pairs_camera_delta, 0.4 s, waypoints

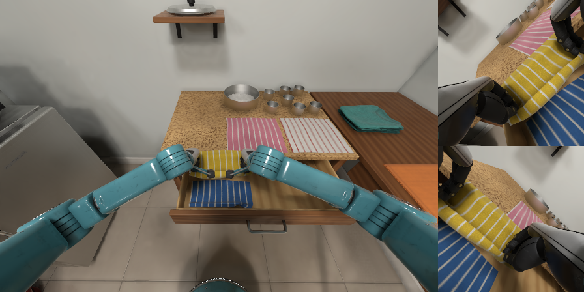R 98 93 581, 0 67 74, 1 -74 67, 0, tips 16 45 122, 22 55 125, 4 53 124. L -88 91 582, 0 67 74, -1 74 -67, 0, tips 14 -48 121, 21 -52 125, 5 -56 126. Base. Head 0 47. Camera 1255, 0 -68 -73

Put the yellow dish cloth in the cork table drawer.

R: position x=+0 y=+58 z=+1 rotation rx=-0.1 ry=+0.0 rz=+0.0 thumb thumb_x=+3 thumb_y=+24 thumb_z=-13 index index_x=-3 index_y=-20 index_z=-9 middle middle_x=+1 middle_y=-7 middle_z=-4 | L: position x=+0 y=+58 z=+1 rotation rx=-0.1 ry=+0.0 rz=+0.0 thumb thumb_x=+5 thumb_y=-22 thumb_z=-12 index index_x=-2 index_y=+18 index_z=-10 middle middle_x=+0 middle_y=+12 middle_z=-7 | base forward=+0 left=+0 turn_left=+0.0 | head pan=+0.0 tilt=+0.2
